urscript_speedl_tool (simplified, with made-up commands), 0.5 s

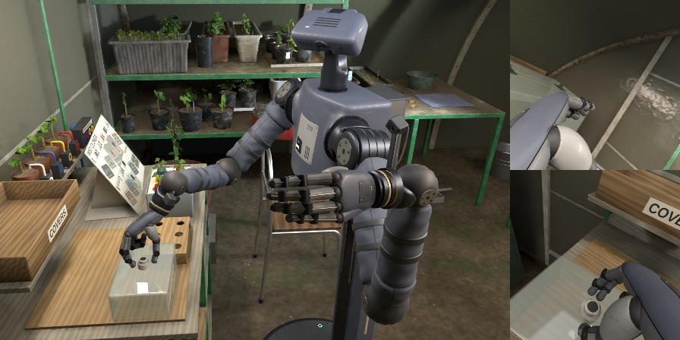R -298 714 927, 9 94 -32, -97 1 -26, 40, tips 15 19 125, 24 74 125, 6 74 125, -10 40 66, -22 39 60. L 47 299 576, -96 13 23, 27 36 89, 96, tips 15 12 123, 21 -106 124, 4 -106 125, -13 -107 122, -28 -104 102. Base. Camera 828, 0 43 90, 100 0 0

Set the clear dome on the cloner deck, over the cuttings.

right: speedl(in_tool([0.001, 0.000, 0.006, 0.00, 0.00, 0.00]), a=5)
right: rq_move(192)
right: set_thumb([0.000, 0.011, -0.001])
right: set_index([0.000, -0.017, 0.000])
right: set_middle([0.000, -0.016, 0.000])
right: set_ring([0.000, 0.000, 0.000])
right: set_little([0.000, 0.000, 0.000])
left: speedl(in_tool([0.000, 0.000, 0.000, 0.00, 0.00, 0.00]), a=5)
left: rq_move(0)
left: set_thumb([0.000, 0.000, 0.000])
left: set_index([0.000, 0.000, 0.000])
left: set_middle([0.000, 0.000, 0.000])
left: set_ring([0.000, 0.000, 0.000])
left: set_little([0.000, 0.000, 0.000])
set_base([0.000, 0.000, 0.000])
